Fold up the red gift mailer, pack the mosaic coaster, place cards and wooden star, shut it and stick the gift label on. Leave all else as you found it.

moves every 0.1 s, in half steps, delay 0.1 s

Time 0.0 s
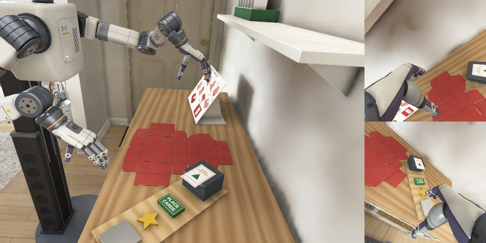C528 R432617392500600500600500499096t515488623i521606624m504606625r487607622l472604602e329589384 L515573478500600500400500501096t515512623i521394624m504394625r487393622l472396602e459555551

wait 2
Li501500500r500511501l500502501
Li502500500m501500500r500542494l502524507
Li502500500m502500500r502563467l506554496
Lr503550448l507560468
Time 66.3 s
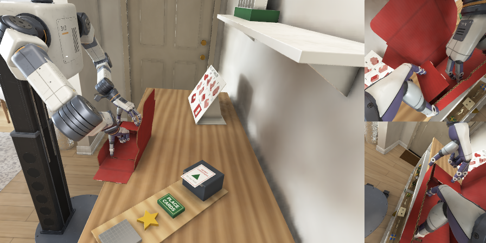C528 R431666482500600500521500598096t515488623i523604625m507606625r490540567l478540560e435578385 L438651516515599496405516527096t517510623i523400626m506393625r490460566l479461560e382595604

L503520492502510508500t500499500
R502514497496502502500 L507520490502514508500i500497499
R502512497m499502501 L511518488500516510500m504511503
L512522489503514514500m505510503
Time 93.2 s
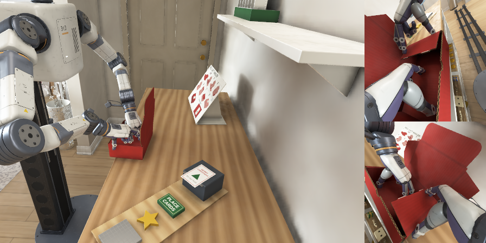C528 R444651470514595528587475543096t514487623i525606624m506607625r490540566l479539560e404586368 L443666503501600498453502588096t515508623i524395624m506393626r490460566l479461560e405593599

R514520497488514535500
R513518492488524531500t501501501
R510514492490520522500
Rt502503501
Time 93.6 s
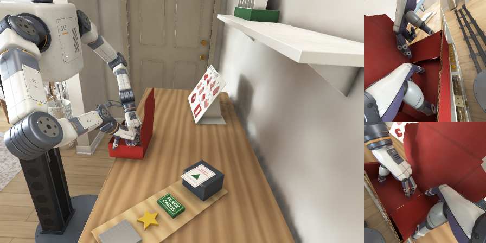C528 R445654470493598521592498539096t514486622i523602626m508607625r490540566l479539560e413584371 L443666503501600498453502588096t515508623i524395624m506393625r490460566l479461560e405593599

Rm497499501
Rt503503501
Rm496500501
hold
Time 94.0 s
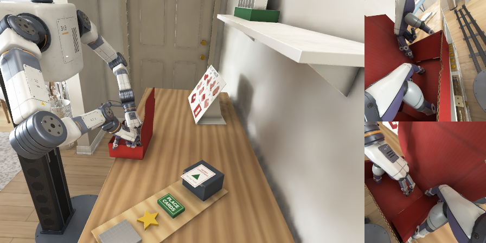C528 R446655469490598519594503535096t514487622i523602626m508606626r490540566l479539560e415584372 L443666503501600498453502588096t515508623i524395624m506393625r490460566l479461560e406593599

Rm496500500
Lm501504502
hold
Rt503503502
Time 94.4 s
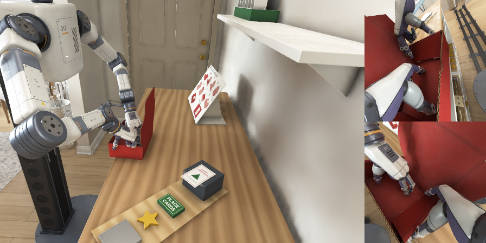C528 R446655469490598519593503535096t515487622i523602626m507606626r490540566l479539560e415584372 L443666503501600498453502588096t515508623i524395624m506393625r490460566l479461560e406593599

Rm497500500 Lt501500500
Rt503504501
R504502498500504500500m496500499
Rt503504501 Lm500504501
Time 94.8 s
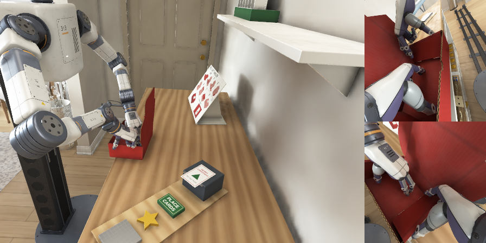C528 R446655469490598519593503536096t515487623i523602626m507606626r490540566l479539560e415584372 L443666503501600498453502588096t516508623i524395624m507393626r490460566l479461560e405593599

hold
Rt504504501
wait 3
L493494503505504503500
L488478499505510503500m500505501
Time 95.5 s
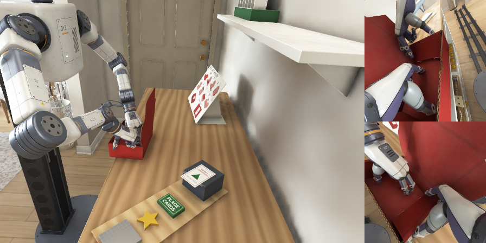C528 R446655469490598519594503535096t515489623i523602626m506607625r490540566l479539560e415584372 L443666503501600498453502588096t516508623i524395624m506393625r490460566l479461560e405593599

R504500498m497499501 L481474489503522502500t499502500
L475482483502534501500t499504500m500498499
Rm500498501 L468490480500540500500m500496499
R498502499 L466492479500540500500t501503499
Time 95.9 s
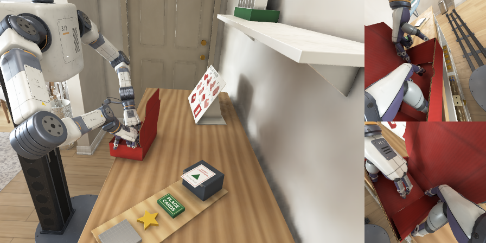C528 R446655469490598519594503534096t517490623i523602626m504607625r490540566l479539560e415584372 L440663501500600500466500594096t514509623i524395624m506397626r490460566l479461560e409590600

R497502501t501502500 L464494478499540502500t501503499
Rt501502500m500498500 L468498476499538502500t502502499
L475508469500526500500
R498500499501504498500 L486518461502512501500t503500500
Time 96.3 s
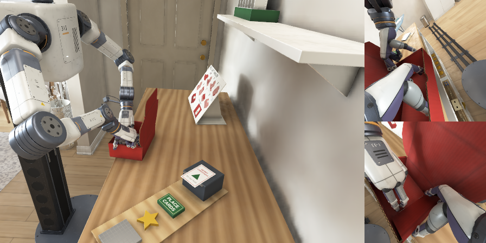C528 R446655469490598519594503534096t515490623i523602626m505607625r490540566l479539560e414584372 L434662497500600500492500600096t513513622i524395624m506394625r490460566l479461560e417587597

R497494498503504488500m500499501 L492518470
R494488498508502474500m501501500 L499512484i501498499
R492484497511502466500t503502501e453512484 L498506496t500499501i501497499
R491482496512502465500 L499504497
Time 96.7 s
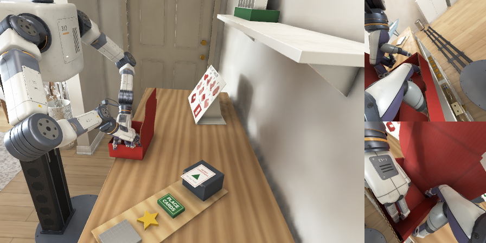C528 R446654468498598521594495533096t515491623i523602626m505606626r490540566l479539560e411586371 L432664492500600500498500600096t516513622i523396625m507394625r490460566l479461560e419590592

R491484496511506466500 L499504497
R492486494509512470500t502501500 L501506496t500499500i501496498
R491488492508520471500
R494488491507524476500 L501504496i501496499
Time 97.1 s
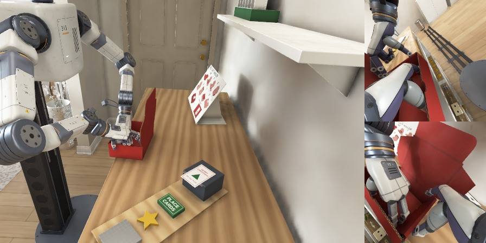C528 R445651468520594528592472529096t515491623i523602626m506606625r490540566l479539560e401588368 L432665491500600500498500600096t515512623i524395625m507394625r490460566l479461560e419591592

R495496494506518480500 L500502490
R497502501503510485500t503501500 L499502484i500495498
R499506502501504488500 L498500479
R497508505502504489500 L499500477i500494498
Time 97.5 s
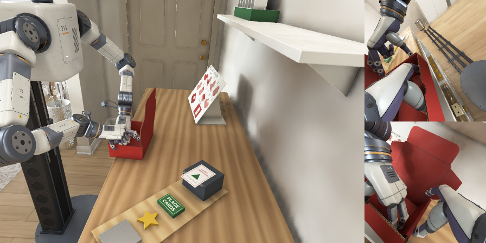C528 R444649466536589528589458517096t514491623i523602626m506606625r490540566l479539560e394592369 L432665490500600500497500600096t516512623i524396625m506395626r490460566l479461560e420592590

R497508505504504491500 L497498476m500497499
R497508508504506491500t508501501 L497496476i500491497m500495499
R499508509503506492500t512501501 L498494474m501492498
R499508509503506492500 L498492474i501489495m501490498
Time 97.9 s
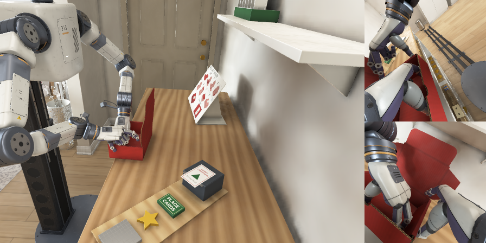C528 R444650466542586528587452515096t507492622i523602625m506606625r490540566l479539560e392594370 L431665487500600500497500600096t516512623i523399626m505400626r490460566l479461560e420593588

R499508509503506495500t516501502 L497490476i501487495m501488498
R500508510 L496490478i501487495m501486498
R500508510504506498500t517501502 L498488482i501488495m502486497
Lm502486496
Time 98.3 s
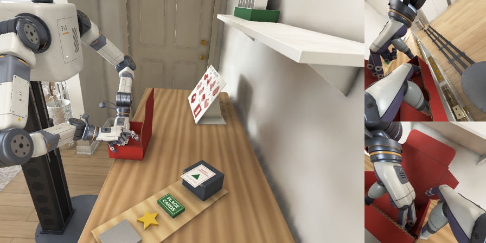C528 R444650466546585527585450514096t506491622i523602625m506606625r490540566l479539560e391595371 L431664484500600501497499600096t515512623i524395625m506399627r490460566l479461560e421594586

Rt516502501 Li500496498m502488496
Rt516501501 Li500497499m501488496
Lm501488496
Rt515501501 Li500498499
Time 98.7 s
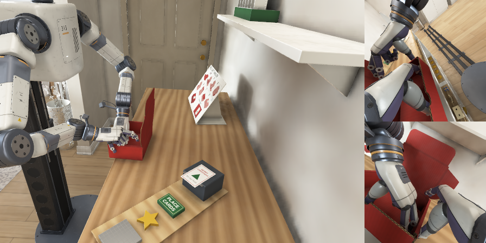C528 R444651466546585526585449513096t508490622i523602625m506606625r490540566l479539560e390596372 L431664484500600502497498600096t516512623i524391623m506396626r490460566l479461560e421595586

R500502510 Li499499499m501487495
Rt515501501 Li499500500
Rt515501501 Li499501500m501486495
Li500501501
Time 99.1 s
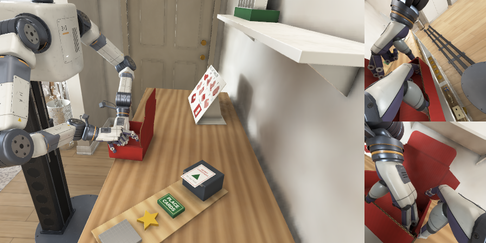C528 R444651466546585526585449513096t507490622i523602625m506606625r490540566l479539560e390596372 L431664484500600501497499600096t515512623i524390622m506395626r490460566l479461560e421595586

Li500503501m501486495
Lt500501500
Li500502501
Lm501486495
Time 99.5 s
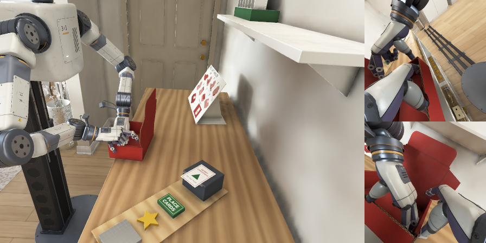C528 R444651466547585526585449513096t507491622i523602625m506606625r490540566l479539560e390596372 L431664484499600502497498600096t515513623i523394624m506395626r490460566l479461560e421595586

hold
Lm501485494
hold
R501502506503500499500
R502502494503496502500e510488490 L502494494t500499500
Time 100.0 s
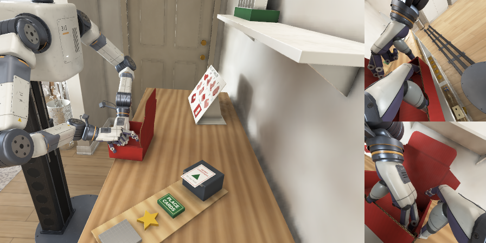C528 R444651466546585526585449513096t506491622i523602625m506606625r490540566l479539560e390596372 L431664484499600502497498600096t515513623i523394624m506394625r490460566l479461560e421595586

R505500482503492507500t516501501 L507496500496504499500
R510494478500490517500t515501501 L513496513497502498500
R514484483498492528500t511501501 L519494525498498499500m500490497
R513476492495498535500 L521492534t501500500m499495499
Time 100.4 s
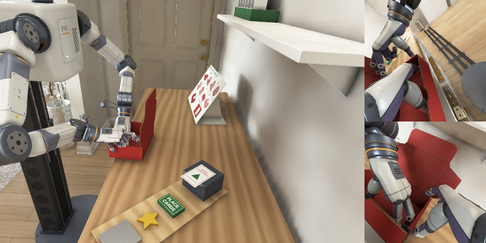C528 R445650462536589528589458519096t521491623i523603625m506606625r490540566l479539560e394589366 L433663486500600500497500600096t515512623i523394624m508382621r490460566l479461560e421593588

R513474499493504539500t500499500 L522494539500496500500t502500500m499504502
R509476504491508538500t494497500 L519494540500496500500m499511504
R507480507488512535500t493497500e554498517 L520496538500496500500m500511504
R502488511481518528500t495498500e553518536 L520496538500496500500m500508502e501472527
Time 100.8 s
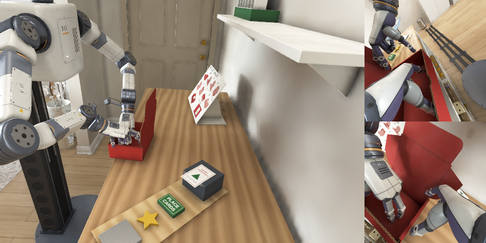C528 R446646462516596523596479517096t519489623i523603625m506606625r490540566l479539560e399586366 L436662493500600500495500600096t517512623i523394624m506388624r490460566l479461560e420590592

R499496516475522522500e551538557 L518496537500496500500t499500500
R496500519471524517500 L518494537500496500500t498500500
R496500519473524515500 L517494536500496500500
R498500513482516509500 L512496525
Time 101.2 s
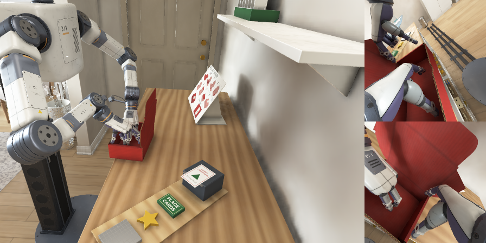C528 R445645465504600506600495505096t515488623i523603625m506606625r490540566l479539560e409592375 L440661500500600500492500600096t515512623i523394624m507394625r490460566l479461560e420585598

hold
hold
hold
hold
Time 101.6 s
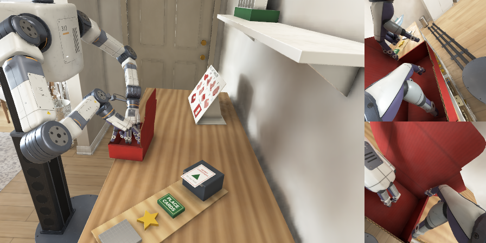C528 R445645466502600500600498500096t515488623i523603625m506606625r490540566l479539560e412596382 L441661502500600500491500600096t515512623i523394624m507394625r490460566l479461560e420583600

R499500502
hold
R498500503
L498500499
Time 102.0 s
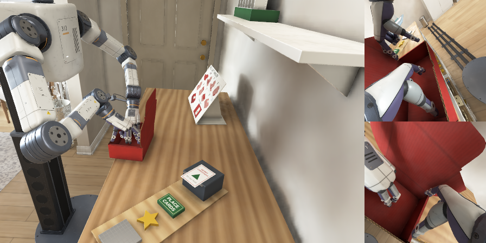C528 R445645466502600500600498500096t515488623i523603625m506606625r490540566l479539560e412596382 L441661502500600500491500600096t515512623i523394624m507394625r490460566l479461560e420583600

hold
hold
hold
R500508500500502500500 L501502503500492500500
R501516498500504500500 L501502506500484500500
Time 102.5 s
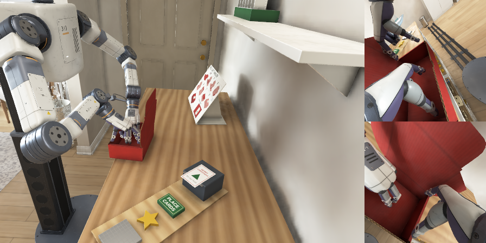C528 R445645466502600500600498500096t515488623i523603625m506606625r490540566l479539560e412596382 L441661502500600500491500600096t515512623i523394624m507394625r490460566l479461560e419583600

R500520500 L502502508500478500500
R500518500 L503500509500478500500
R500516500 L502502508500478500500
R501516498 L503502507500478500500
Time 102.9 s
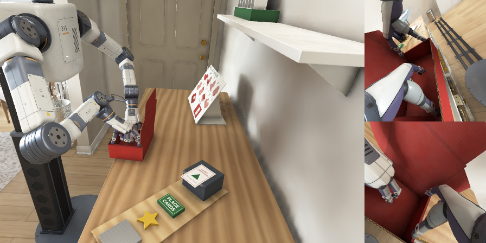C528 R445648466502600500600498498096t515488623i523603625m506606625r490540566l479539560e411597383 L441661504500600500478500597096t515512623i523394624m507394625r490460566l479461560e415585601

R500520500 L503502507500478500500
R498524499 L503500507500480500500
R499524497 L504502505500486500500
Rm501501501
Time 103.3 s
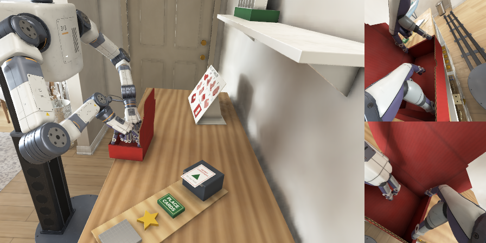C528 R445649466503600501600497498096t515486622i523603625m506606625r490540566l479539560e410598383 L441662505500600500464500593096t515511623i523394624m507394625r490460566l479461560e410587602

Rt500502501 Lt500502499
Rt500503501 Lt500503499
hold
Rt500504501
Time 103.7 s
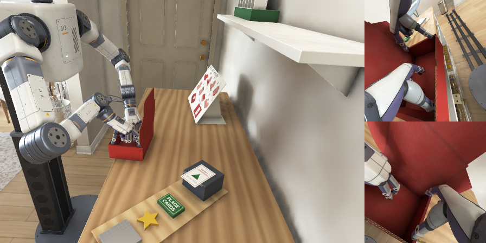C528 R445649466503600501600497498096t515486622i523603625m506605625r490540566l479539560e410598383 L441662505500600500463500593096t516511623i523394624m507394625r490460566l479461560e409588602

R498518496m501502501 L503500499500498500500t499503498
R498502496t501505502 L509502497500486500500
R497484493e507490493 L516504491500474500500
R496466478500494500500m501501501 L520506489500466500500t499504498
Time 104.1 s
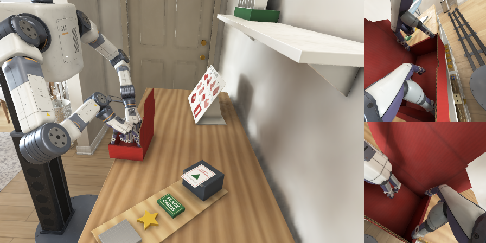C528 R445649466502600500600498498096t515488623i523603625m507607625r490540566l479539560e410598383 L442662505500600500457500590096t516513622i523394624m507394625r490460566l479461560e408589602

R491456460499488497500t500501500 L519506486500464500500t500500501
R485464437501478496500t499498499m499499500 L518506488500464500500
R481472419502472494500 L519506486500466500500t500498501
R479478408501470491500 L526504486501466498500
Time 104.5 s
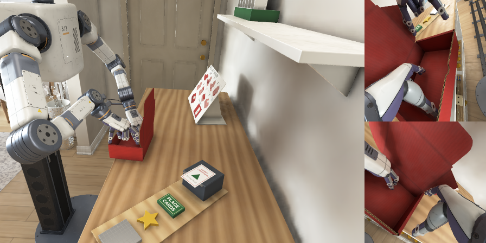C528 R443642457504600500600496508096t515489623i523603625m507607626r490540566l479539560e409591374 L446663503499600500437500578096t515513623i523394624m507394625r490460566l479461560e403596598

R482480410501468491500t500499500 L533502484501470498500
R498484426498466496500 L543502486501480498500
R517488444496464499500 L551502493
R529490454496462499500 L556500500500498500500
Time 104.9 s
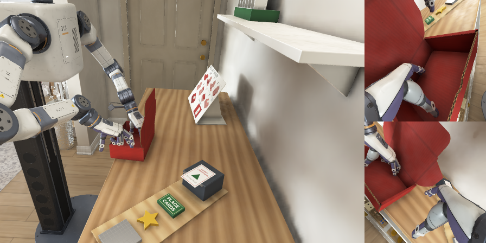C528 R441638441508600501595492530096t515488623i523603625m506607626r490540566l479539560e397571356 L453664500500600500425500566096t515512622i523394624m507394625r490460566l479461560e401602592

R533492455493462500500 L558500501
R532492454493462500500 L556500500e537490489
R529490454493462500500 L554500499e538490487
R530490453494462498500 L554500499e535490488
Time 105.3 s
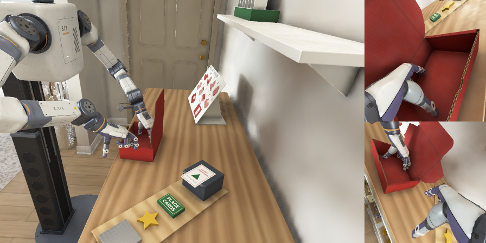C528 R447636433508600498584494554096t515488623i523603625m506607626r490540566l479539560e394558350 L464664500499600500425499566096t515512622i523394624m507394625r490460566l479461560e407601589

R528490459496464499500 L550500498e531494487
R519494472498476499500 L534500499m499499500
R510496490498490499500 Lm499499501
hold
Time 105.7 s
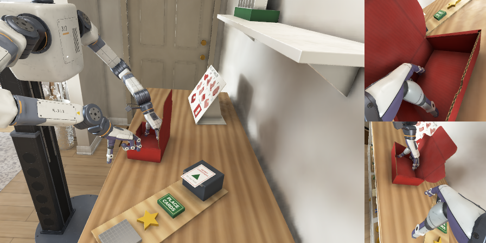C528 R452635426509600498572495569096t515488623i523603625m506607626r490540566l479539560e391550348 L472664500499600500425499566096t515512622i523394624m506394625r490460566l479461560e413599587

R499500502
hold
L500500500
hold
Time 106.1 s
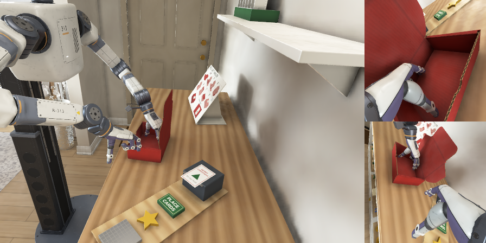C528 R452635426510599497572495569096t515488623i523603625m506607626r490540566l479539560e391550348 L472664500500600500425500566096t515512622i523394624m506393626r490460566l479461560e413599587

R501500498
R501500498
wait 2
R503502478500484500500 L492476502
R505502457498470499500e488464492 L483452503
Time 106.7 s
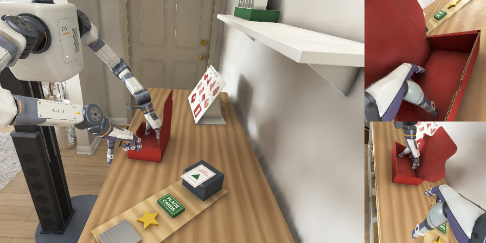C528 R452635425510599497571495570096t515488623i523603625m506607626r490540566l479539560e391550348 L472664500500600500425500566096t515512622i523394624m506393626r490460566l479461560e413599587

R507500447499466497500 L481440504
R507498451499470497500 L482446502
R507500454498470499500 L484450501
R509500455498470499500 L485452504
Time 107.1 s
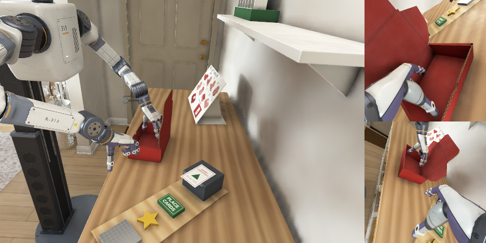C528 R454635416511599499555495583096t515488623i523603625m506607626r490540566l479539560e389544347 L468653501500600500425500566096t515512622i523394624m506393626r490460566l479461560e413597590

R509500455498468499500 L486452510
R507500451499466497500 L489450516498502499500
R507500447499462497500 L492448529499502497500
R507500444499458497500 L498450542498504496500
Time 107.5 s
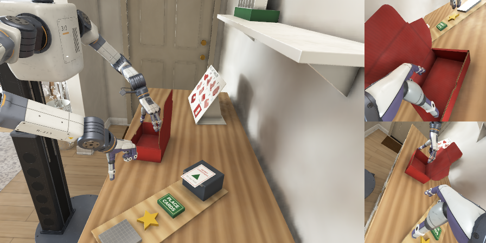C528 R455635407513599500535495593096t515488623i523603625m506607626r490540566l479539560e387542346 L466643503501600499425501566096t515512622i523394624m506393626r490460566l479461560e412594594

R508500442499458497500 L505458557498504496500
R511498442499458497500 L512466567496504495500
R512500440497458498500 L516470572496506495500
R510500439497458498500 L518470573496506495500
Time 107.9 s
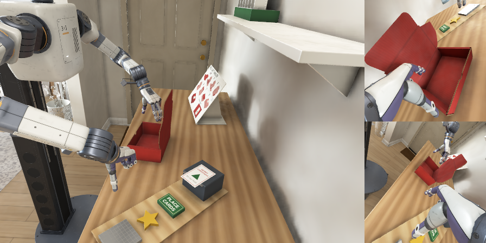C528 R457635396514599504508495600096t515488623i523603625m506607626r490540566l479539560e388543346 L467635514504600498427504568096t515512622i523394624m506393626r490460566l479461560e409586603

R509500441497458498500 L518470573496506495500
R507500440498458499500 L516472572496506495500
R510500439498458499500 L518472573497506493500
R509502438498458499500e538506509 L518472573497504493500
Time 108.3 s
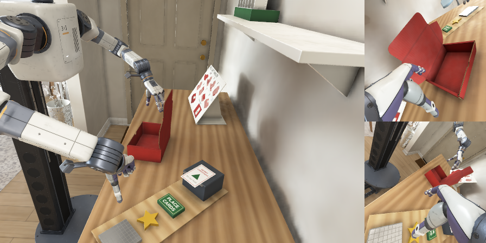C528 R459634384514599507480496598096t515488623i523603625m506607626r490540566l479539560e393544347 L470629528508600495430509571096t515512622i523394624m506393626r490460566l479461560e404574614

R509502441497458498500 L518472573496504495500
R510500439497458498500 L517472575496506495500
R510500439497460498500 L518472573496506495500
R510500439497460498500 L516472572497506493500
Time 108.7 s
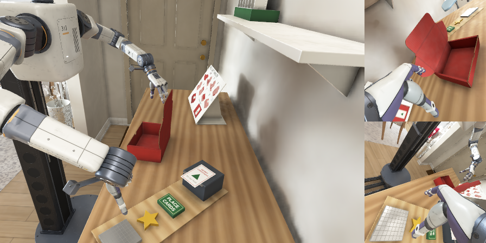C528 R461634372514599510453498588096t515488623i523603625m506607626r490540566l479539560e400546349 L474624542512599493433513573096t515512622i523394624m506393626r490460566l479461560e398562621

R510502439497458498500 L518472573497504493500
R508502452498466499500 L514476561496504495500
R505500472498480499500 L508486535
R501500491
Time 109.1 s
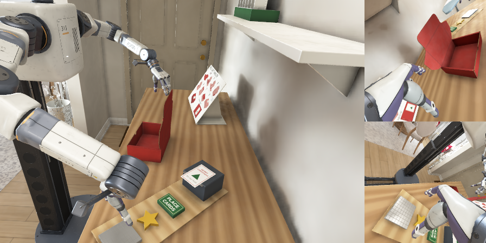C528 R463635362513598512433500574096t515488623i523603625m506607626r490540566l479539560e407548352 L477619555515598490436517575096t515512622i523394624m506393626r490460566l479461560e393552625

hold
hold
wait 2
L498502499
hold
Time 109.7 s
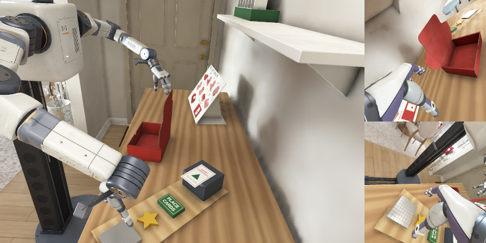C528 R463635361513598512432500573096t515488623i523603625m506607626r490540566l479539560e408548352 L477618555515598490436517575096t515512622i523394624m506393626r490460566l479461560e392551625

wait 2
R500504500 L500504500
R500516500e504510501 L500514500e503510499
R500532500e504526501 L500532500e503528499
R500548500e504542501 L502548501e503542499
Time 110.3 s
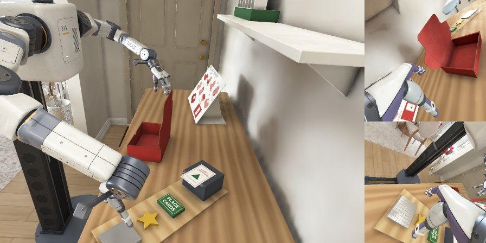C528 R463636361513598512432500573096t515488623i523603625m506607626r490540566l479539560e408549352 L476620555515598490436517575096t515512622i523394624m506393626r490460566l479461560e392552625

R502554501e503552502 L500556500e503550499
R500552500e502550501 L501552498e501550498
R500544500e502544501 L500544500e500544500
R500542500e502542501 L500542500e500542500
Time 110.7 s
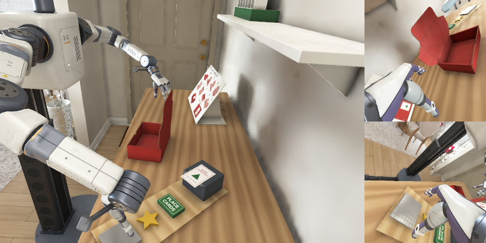C528 R463646361513599512432500573096t515488623i523603625m506607626r490540566l479539560e409558353 L476630555515598490436517575096t515512622i523394624m506393626r490460566l479461560e392561625

R500540500e500540500 L500538500e500540500
R500536500e498538499 L500536500e500538500
R500524500e495532497 L500524500e499532502
L500510500
